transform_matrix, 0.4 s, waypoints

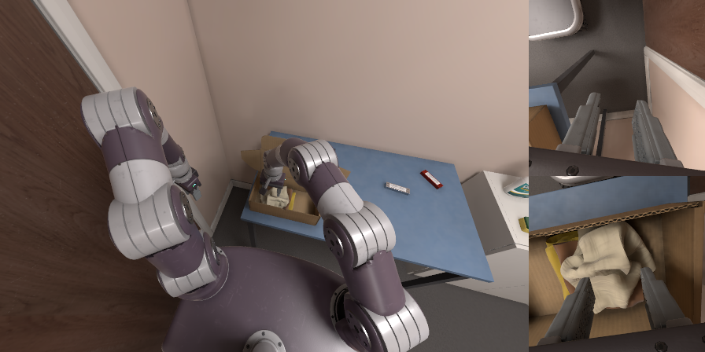R 452 96 910, -1 0 -100, 1 100 0, 52. L 316 376 1001, 1 0 -100, 34 94 0, 37. Base. Camera 13 20 1676, 55 14 -82, 24 -97 0
right matrix: -1.000 0.008 -0.009 0.452 0.008 1.000 0.000 0.096 0.009 -0.001 -1.000 0.910; gripper: 0.052
left matrix: -0.940 0.342 0.006 0.316 0.342 0.940 0.002 0.376 -0.005 0.004 -1.000 1.001; gripper: 0.037
base: 0.000 0.000 0.000

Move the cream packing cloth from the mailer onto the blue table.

right matrix: -1.000 0.007 -0.005 0.454 0.007 1.000 -0.002 0.098 0.005 -0.002 -1.000 0.904
left matrix: -0.940 0.342 0.006 0.316 0.342 0.940 0.001 0.376 -0.005 0.003 -1.000 1.001
